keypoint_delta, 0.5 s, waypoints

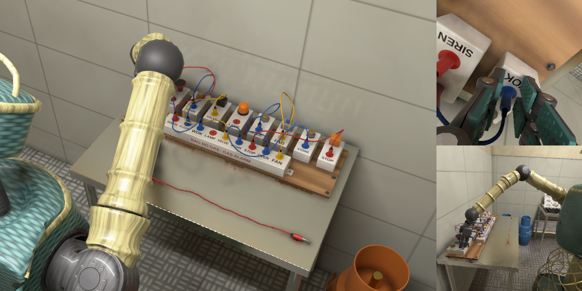R -203 1265 1481, 3 94 33, -99 -1 11, 23. Base. Camera 2198, 3 72 69, 100 -4 0

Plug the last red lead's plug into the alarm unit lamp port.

R507370442480512474469498489 B500500500
